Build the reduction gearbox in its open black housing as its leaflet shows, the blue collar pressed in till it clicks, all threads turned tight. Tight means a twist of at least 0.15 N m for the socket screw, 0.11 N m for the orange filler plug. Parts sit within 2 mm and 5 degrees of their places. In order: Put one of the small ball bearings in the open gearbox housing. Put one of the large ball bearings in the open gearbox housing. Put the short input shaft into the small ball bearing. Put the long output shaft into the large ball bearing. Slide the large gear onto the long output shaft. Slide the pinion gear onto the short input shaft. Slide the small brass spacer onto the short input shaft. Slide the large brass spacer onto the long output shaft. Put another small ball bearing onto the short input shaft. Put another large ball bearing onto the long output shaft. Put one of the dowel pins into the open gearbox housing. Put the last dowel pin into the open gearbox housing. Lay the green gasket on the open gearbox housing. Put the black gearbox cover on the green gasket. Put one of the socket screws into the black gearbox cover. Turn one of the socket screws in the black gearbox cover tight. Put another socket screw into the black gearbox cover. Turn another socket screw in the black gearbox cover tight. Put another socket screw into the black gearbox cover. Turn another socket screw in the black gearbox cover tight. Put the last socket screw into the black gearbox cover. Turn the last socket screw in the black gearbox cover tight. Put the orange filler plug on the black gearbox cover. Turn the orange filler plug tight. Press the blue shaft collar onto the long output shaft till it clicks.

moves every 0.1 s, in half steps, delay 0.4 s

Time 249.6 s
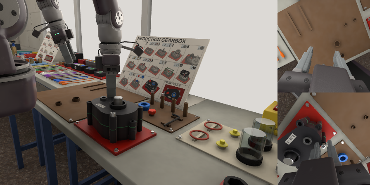C517 R482552403501600500461500592022e463434374 L433534460529595504512500401057e390424424

hold
R500498497500552500478
R500498497500600500500
R499498498502616499500
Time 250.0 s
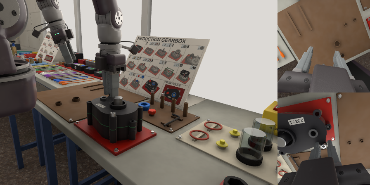C517 R482552403500600500429500570022e464434374 L433534460529595504512500401057e390424424

R497498500502618499500
R497498500503618500500
R497498502503618500500
R497498502500616500500
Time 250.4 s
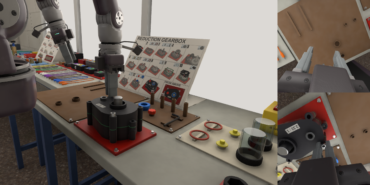C517 R483552403500600500470500595012e464434374 L433534460529595504512500401057e390424424

R498498504503616500500
R498498504503618500500
R499498506503618500500
R499498506502616499500
